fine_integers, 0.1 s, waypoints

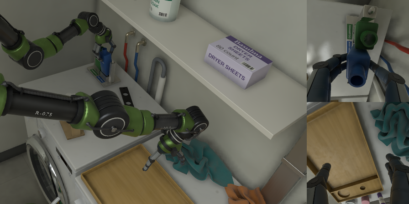R 661 -165 138, 0 0 -100, 100 0 0, 126, tips 0 -75 146, 12 74 147, -12 74 147. L 614 530 149, 11 -6 -99, 95 29 9, 37, tips 0 28 144, 12 -27 146, -12 -27 147. Base. Camera 233 -753 1086, 36 65 -67, 92 -35 15
66149,-16520,13761,-22202,-22204,51,12610,0,-7483,14560,1151,7361,14675,-1151,7361,14675,61369,53031,14937,18053,24191,333,3741,0,2754,14424,1151,-2703,14625,-1152,-2690,14652,0,0,0

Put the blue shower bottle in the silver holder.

66177,-16478,13754,-22206,-22208,22,12610,0,-7483,14560,1152,7360,14675,-1151,7360,14675,61478,53064,14728,18331,24574,91,2378,0,-132,13238,1152,-212,13823,-1152,-111,13668,-5,-7,-1
